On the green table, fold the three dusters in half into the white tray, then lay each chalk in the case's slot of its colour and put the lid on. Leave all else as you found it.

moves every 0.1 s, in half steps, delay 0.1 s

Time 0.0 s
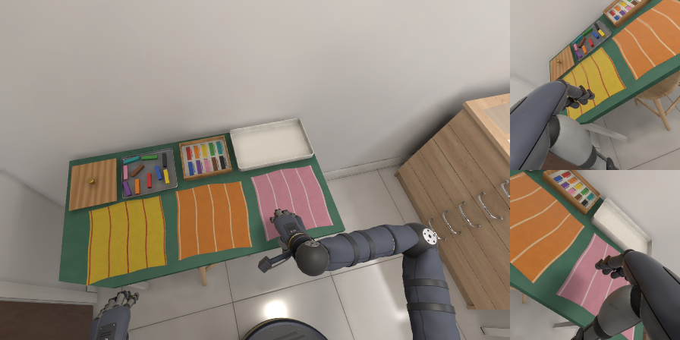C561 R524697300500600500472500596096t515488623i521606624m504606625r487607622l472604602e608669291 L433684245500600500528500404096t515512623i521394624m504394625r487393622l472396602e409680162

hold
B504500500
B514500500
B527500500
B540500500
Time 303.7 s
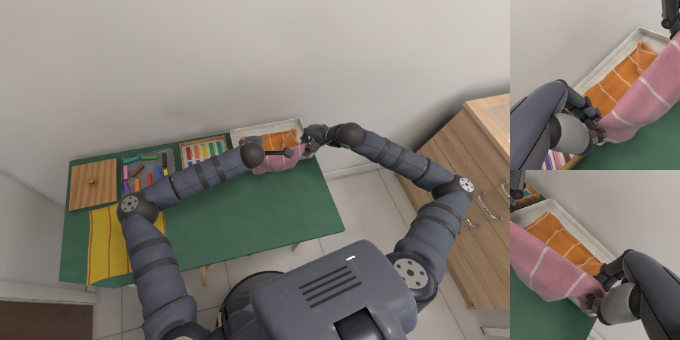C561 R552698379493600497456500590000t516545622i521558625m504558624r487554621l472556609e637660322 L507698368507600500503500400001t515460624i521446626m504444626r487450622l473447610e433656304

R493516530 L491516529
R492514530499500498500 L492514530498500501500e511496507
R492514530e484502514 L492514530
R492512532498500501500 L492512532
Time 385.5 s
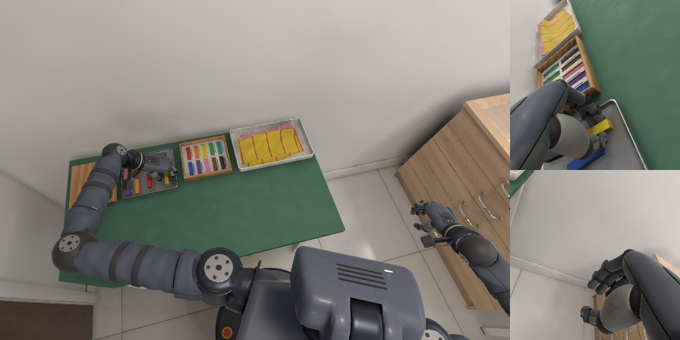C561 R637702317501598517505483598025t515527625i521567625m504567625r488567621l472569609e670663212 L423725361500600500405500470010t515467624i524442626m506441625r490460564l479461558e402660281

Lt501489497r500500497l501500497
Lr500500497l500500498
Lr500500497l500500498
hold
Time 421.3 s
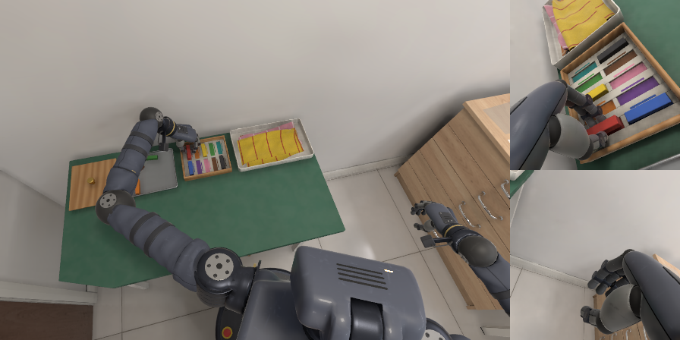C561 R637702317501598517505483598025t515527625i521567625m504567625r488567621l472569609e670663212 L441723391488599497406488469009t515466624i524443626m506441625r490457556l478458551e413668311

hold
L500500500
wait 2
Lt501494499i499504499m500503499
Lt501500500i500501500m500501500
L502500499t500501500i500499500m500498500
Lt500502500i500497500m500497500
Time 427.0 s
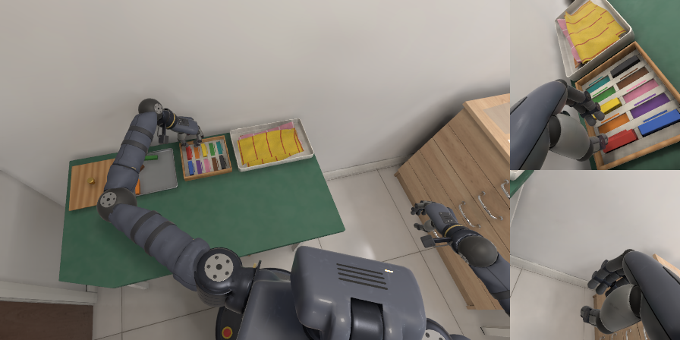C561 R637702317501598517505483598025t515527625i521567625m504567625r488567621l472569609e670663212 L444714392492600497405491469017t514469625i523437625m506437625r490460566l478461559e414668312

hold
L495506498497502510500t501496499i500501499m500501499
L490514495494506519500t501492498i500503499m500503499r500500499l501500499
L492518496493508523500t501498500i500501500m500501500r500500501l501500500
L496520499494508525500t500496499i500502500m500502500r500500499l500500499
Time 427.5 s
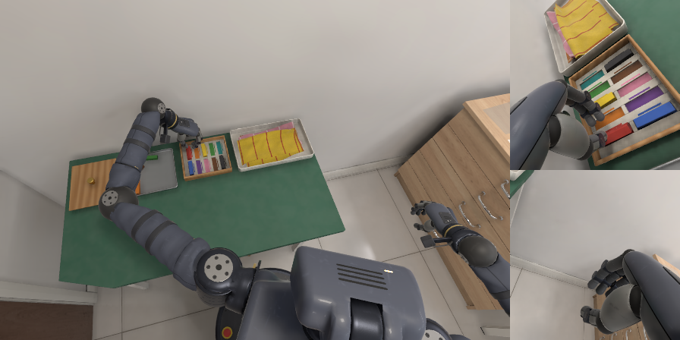C561 R637702317501598517505483598025t515527625i521567625m504567625r488567621l472569609e670663212 L443716392482598495406482472010t515464623i523439625m506439624r490460565l479461559e414668313

L497520499494506519500t501493498i500503499m500503499r500500497l500500497
L499520498496504512500t500502501i500501501m500501501r500500501l500500501
L497520499t500501500i500499500m500501500r500500501l500500501e501494504
L498516501t499506502i500499501m500499501r500500502e500496500
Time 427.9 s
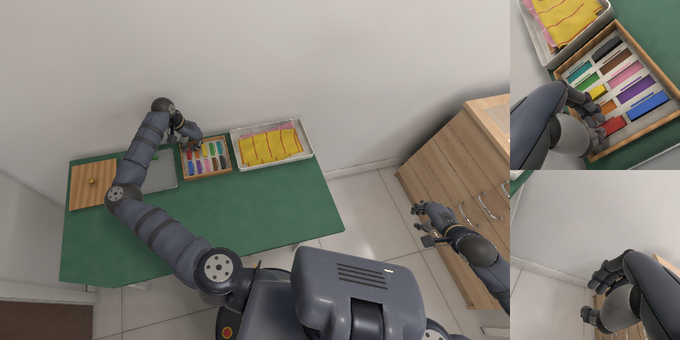C561 R637702317501598517505483598025t515527625i521567625m504567625r488567621l472569609e670663212 L442720391470595492408469477007t516462623i524440625m506440625r490460565l479461558e417669317

L500512500l500500501
L500510500
Lt500501500
L500502500
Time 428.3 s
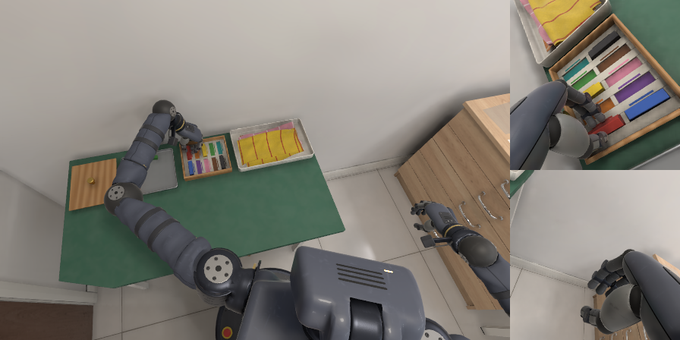C561 R637702317501598517505483598025t515527625i521567625m504567625r488567621l472569609e670663212 L441723392470595492408469477012t515467625i523440626m506440625r490460566l479461560e417668317

hold
hold
L497500499
hold
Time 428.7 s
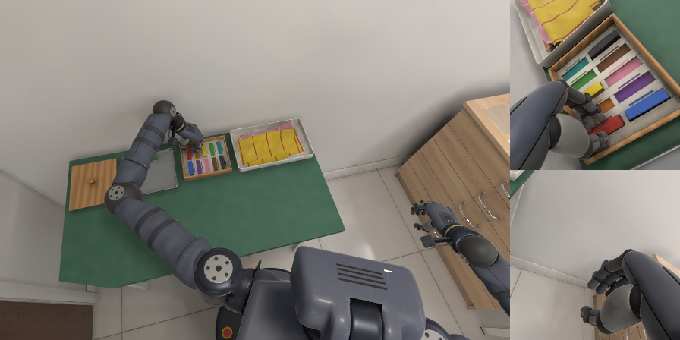C561 R637702317501598517505483598025t515527625i521567625m504567625r488567621l472569609e670663212 L441723392470595492408469477012t515467624i523440626m506440625r490460566l479461560e417668317

L497500497
L497502497
L495500498
hold
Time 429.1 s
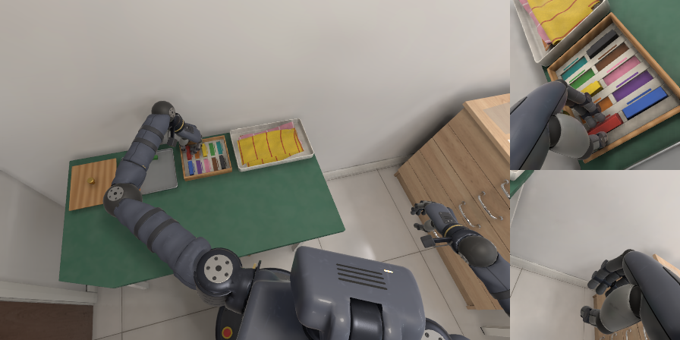C561 R637702317501598517505483598025t515527625i521567625m504567625r488567621l472569609e670663212 L441723391470595492408469477012t515467624i523440626m506440625r490460566l479461560e416668316

L497500499
L497500497
hold
hold
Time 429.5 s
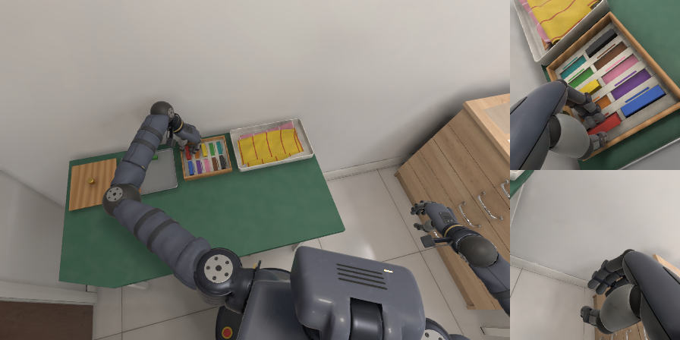C561 R637702317501598517505483598025t515527625i521567625m504567625r488567621l472569609e670663212 L440723391470595492408469477012t515467624i523440626m506440625r490460566l479461560e416668316

hold
hold
hold
hold
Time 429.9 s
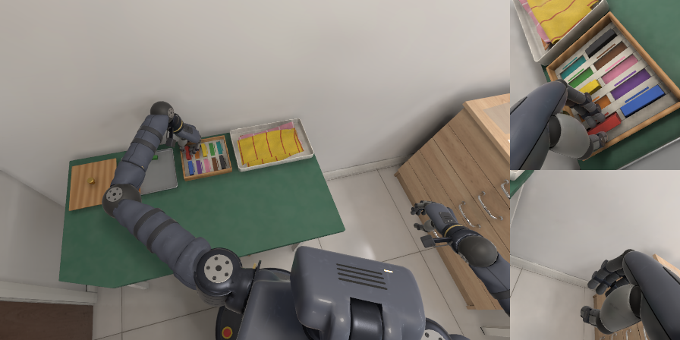C561 R637702317501598517505483598025t515527625i521567625m504567625r488567621l472569609e670663212 L440723391470595492408469477012t515467624i523440626m506440625r490460566l479461560e416668316

hold
hold
hold
hold
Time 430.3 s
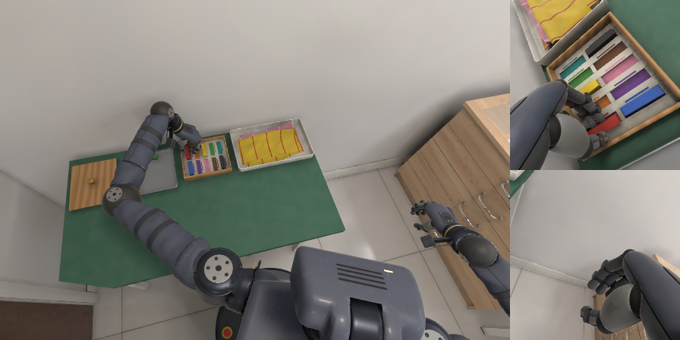C561 R637702317501598517505483598025t515527625i521567625m504567625r488567621l472569609e670663212 L440723391470595492408469477012t515467624i523440626m506440625r490460566l479461560e416668316

hold
hold
hold
hold
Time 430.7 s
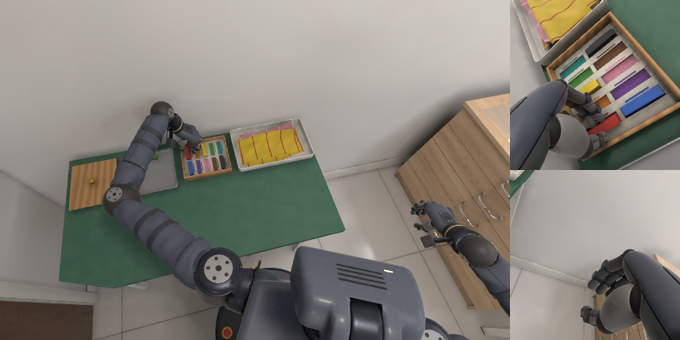C561 R637702317501598517505483598025t515527625i521567625m504567625r488567621l472569609e670663212 L440723391470595492408469477012t515467624i523440626m506440625r490460566l479461560e416668316

hold
hold
hold
hold
hold
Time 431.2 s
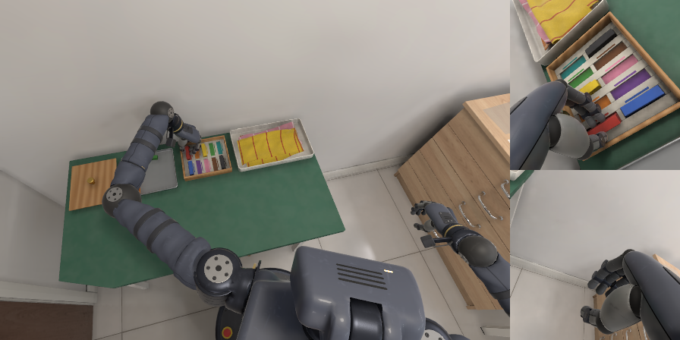C561 R637702317501598517505483598025t515527625i521567625m504567625r488567621l472569609e670663212 L440723391470595492408469477012t515467624i523440626m506440625r490460566l479461560e416668316

hold
hold
hold
hold
hold
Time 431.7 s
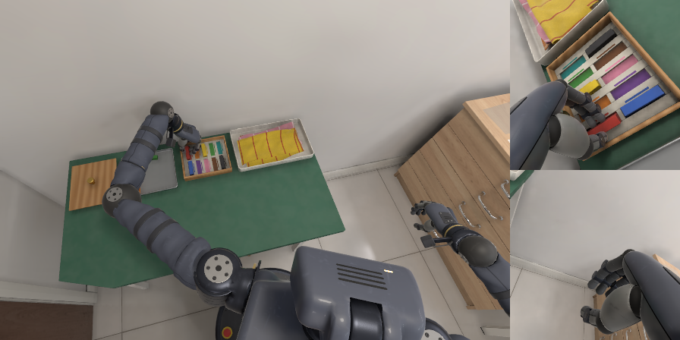C561 R637702317501598517505483598025t515527625i521567625m504567625r488567621l472569609e670663212 L440723391470595492408469477012t515467624i523440626m506440625r490460566l479461560e416668316

hold
hold
hold
hold
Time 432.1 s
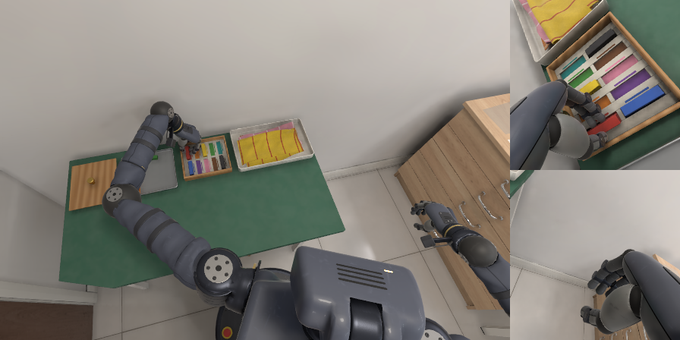C561 R637702317501598517505483598025t515527625i521567625m504567625r488567621l472569609e670663212 L440723391470595492408469477012t515467624i523440626m506440625r490460566l479461560e416668316

hold
hold
hold
hold
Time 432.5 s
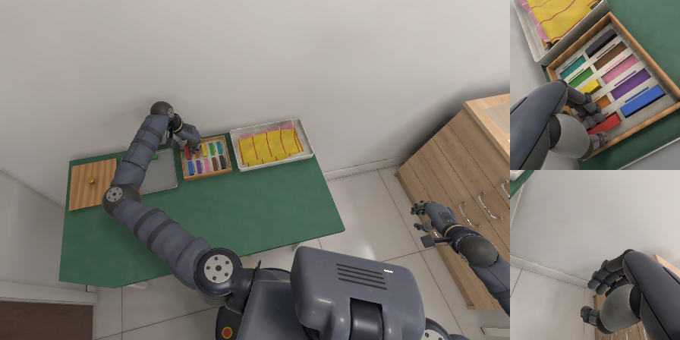C561 R637702317501598517505483598025t515527625i521567625m504567625r488567621l472569609e670663212 L440723391470595492408469477012t515467624i523440626m506440625r490460566l479461560e416668316

hold
hold
hold
hold
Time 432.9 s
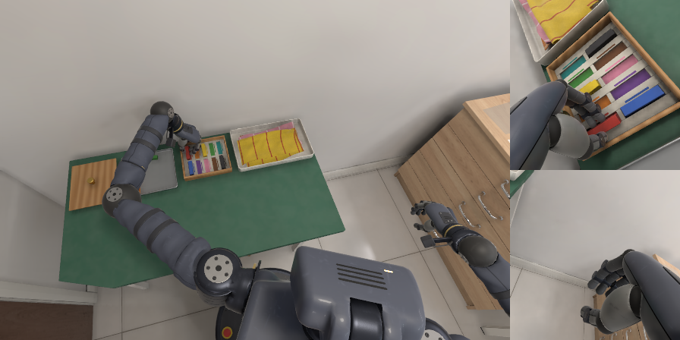C561 R637702317501598517505483598025t515527625i521567625m504567625r488567621l472569609e670663212 L440723391470595492408469477012t515467624i523440626m506440625r490460566l479461560e416668316

hold
hold
hold
hold
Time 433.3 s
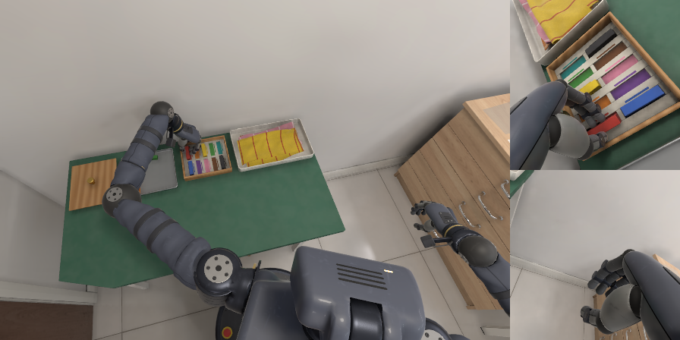C561 R637702317501598517505483598025t515527625i521567625m504567625r488567621l472569609e670663212 L440723391470595492408469477012t515467624i523440626m506440625r490460566l479461560e416668316

hold
hold
hold
L503500501
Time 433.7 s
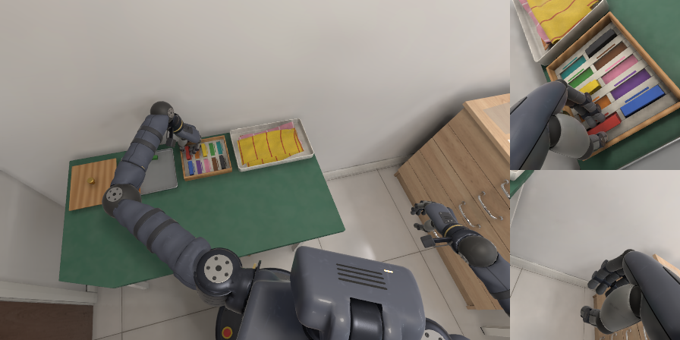C561 R637702317501598517505483598025t515527625i521567625m504567625r488567621l472569609e670663212 L440723391470595492408469477012t515467624i523440626m506440625r490460566l479461560e416668316

L504500501
L505500502
L507500502
L507496502
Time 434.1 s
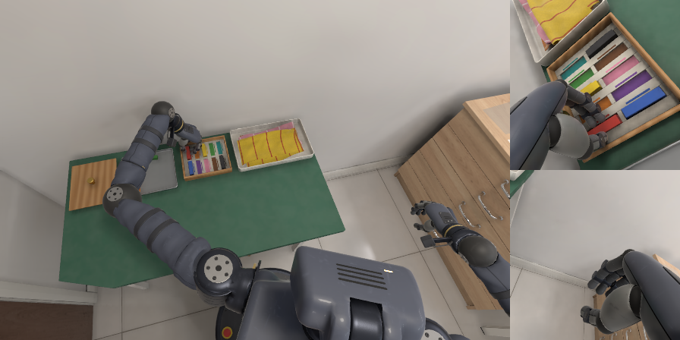C561 R637702317501598517505483598025t515527625i521567625m504567625r488567621l472569609e670663212 L441723391470595492408469477012t515467624i523440626m506440625r490460566l479461560e416668316

L504494501
L503490501
L502484499
L502480499
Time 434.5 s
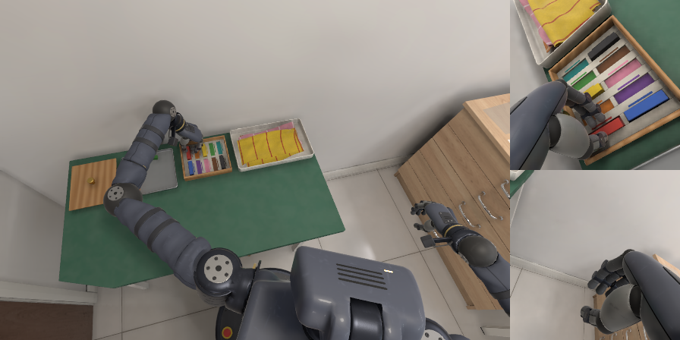C561 R637702317501598517505483598025t515527625i521567625m504567625r488567621l472569609e670663212 L442722391470595492408469477012t515467624i523440626m506440625r490460566l479461560e416668316

L500480500
L500488500
hold
hold
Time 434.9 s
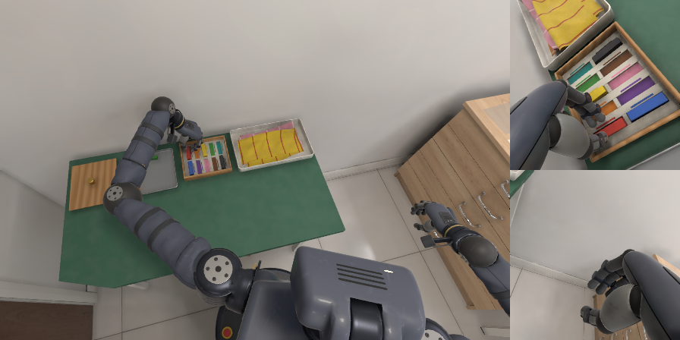C561 R637702317501598517505483598025t515527625i521567625m504567625r488567621l472569609e670663212 L442718391470595492408469477012t515467624i523440626m506440625r490460566l479461560e416668316

L497498499500496500500
L495498498502492499500t500501500i500499500m500499500
L490496497502488499500
L488496496502486499500t500501500m500498500
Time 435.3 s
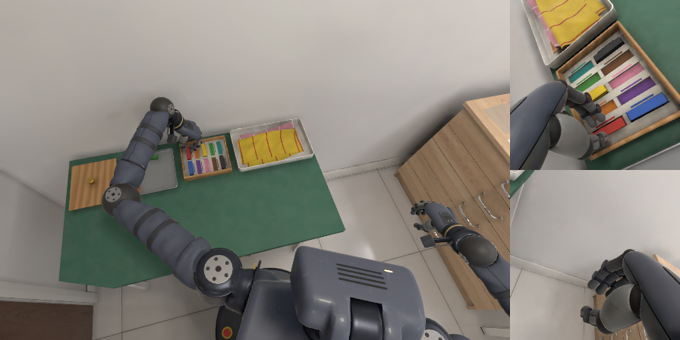C561 R637702317501598517505483598025t515527625i521567625m504567625r488567621l472569609e670663212 L441718391471595492409469473013t515467624i523439626m506439625r490460566l479461560e416667316

L485496494504482501500i500499500m500499500
L483496493504478501500t500502500i500498500m500498500
L480494492504474499500m500499500
L478492491504472499500t500502500i500498500m500498500
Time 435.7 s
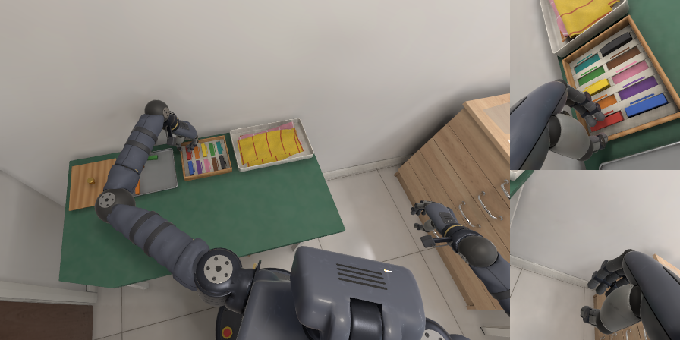C561 R637702317501598517505483598025t515527625i521567625m504567625r488567621l472569609e670663212 L438717389472595490414470459016t515469624i523438626m506437625r490460566l479461560e413667312

L475492490506468498500
L475492488506466500500t500502500i500498500m500498500
L473492488506464500500
L473492488506464498500
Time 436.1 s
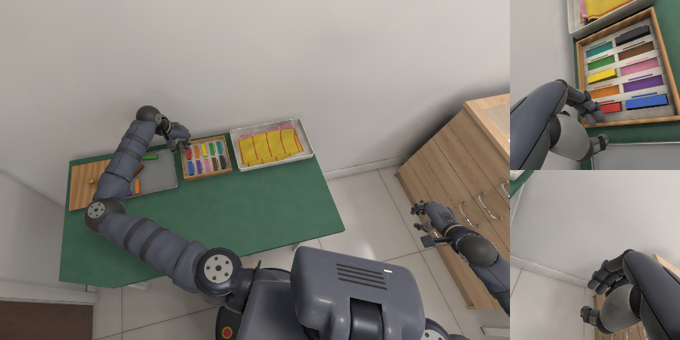C561 R637702317501598517505483598025t515527625i521567625m504567625r488567621l472569609e670663212 L432715387475596487427473437020t514471624i523436626m506435625r490460566l479461560e409665304

L473494488506464500500
L475498490506466500500
L475500490506466498500
L475500490506464498500
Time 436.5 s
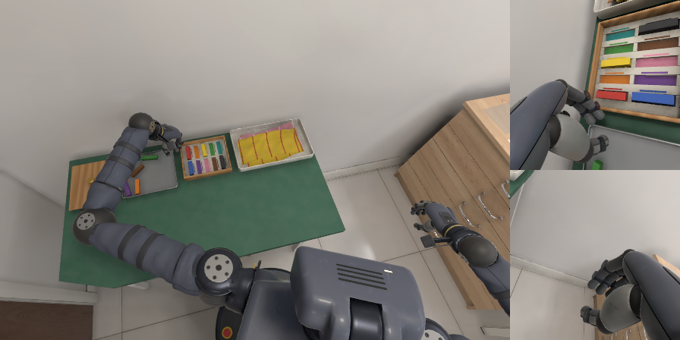C561 R637702317501598517505483598025t515527625i521567625m504567625r488567621l472569609e670663212 L427714385480597486446477419021t514471624i524435626m506435625r490460566l479461560e406663297

L475500490506464500500
L475502490506466500500
L475502488506466500500
L475500488506464500500
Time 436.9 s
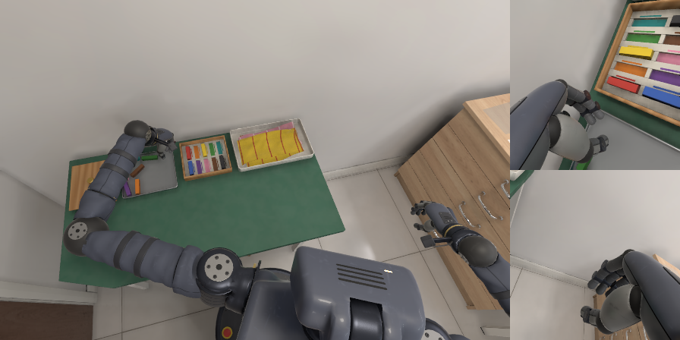C561 R637702317501598517505483598025t515527625i521567625m504567625r488567621l472569609e670663212 L421714382485598485471482406021t514471624i524435626m506435625r490460566l479461560e404661290

L475500490506464500500
L475502490506466500500
L475502488506466498500
L475500488506464498500
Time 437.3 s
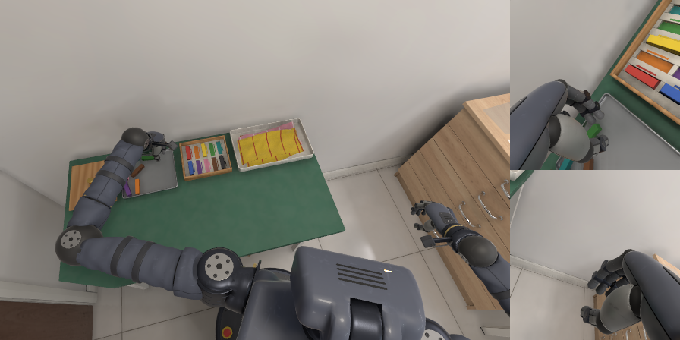C561 R637702317501598517505483598025t515527625i521567625m504567625r488567621l472569609e670663212 L416715380489599487497486401021t514471624i524435626m506435625r490460566l479461560e402659285

L473500490506464500500
L475502490506466500500e497502484
L475502488506466500500
L475500490506464500500
